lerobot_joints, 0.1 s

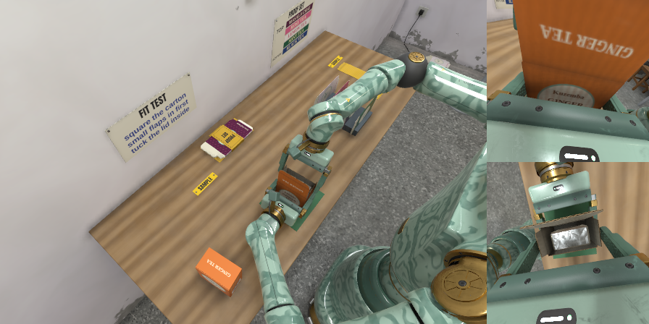R joints 100 4 -95 83 -104 80 -40, 463 106 139, -3 32 -95, 100 7 -1, 110. L joints 45 48 -60 93 157 -54 99, 464 98 67, 7 -98 -18, -100 -7 1, 103. Torso joints 318. Base. Camera 320 523 847, 36 -42 -83, -76 -65 0
{"right_j1.pos": 100.1, "right_j2.pos": 4.3, "right_j3.pos": -94.8, "right_j4.pos": 82.9, "right_j5.pos": -104.5, "right_j6.pos": 80.4, "right_j7.pos": -39.8, "right_grip.pos": 100, "left_j1.pos": 44.7, "left_j2.pos": 48.3, "left_j3.pos": -60.0, "left_j4.pos": 92.9, "left_j5.pos": 157.1, "left_j6.pos": -54.5, "left_j7.pos": 99.4, "left_grip.pos": 93, "t1.pos": 318.2, "forward.pos": 0.0, "left.pos": 0.0, "turn_left.pos": 0.0}

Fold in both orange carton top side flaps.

{"right_j1.pos": 100.1, "right_j2.pos": 4.2, "right_j3.pos": -94.8, "right_j4.pos": 82.7, "right_j5.pos": -104.4, "right_j6.pos": 80.5, "right_j7.pos": -39.9, "right_grip.pos": 64, "left_j1.pos": 44.7, "left_j2.pos": 48.3, "left_j3.pos": -60.0, "left_j4.pos": 92.9, "left_j5.pos": 157.1, "left_j6.pos": -54.4, "left_j7.pos": 99.4, "left_grip.pos": 90, "t1.pos": 318.2, "forward.pos": -0.1, "left.pos": 0.0, "turn_left.pos": 0.0}
